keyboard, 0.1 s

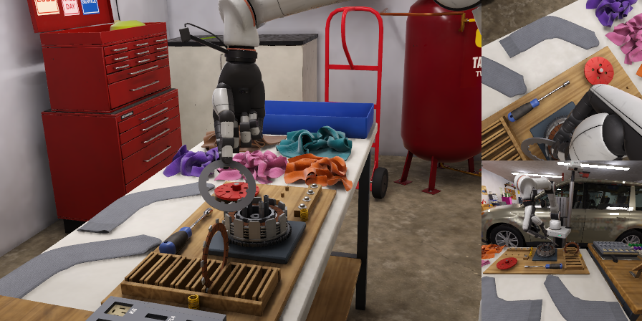R -41 316 1015, -3 71 -70, -11 69 71, 0, tips 21 58 176, 23 75 178, 9 64 90, -14 60 80, -31 60 72. Base. Camera 506, -1 30 95, 100 4 0

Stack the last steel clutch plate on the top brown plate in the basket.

> d17 f8 w9 k5 e6 l1
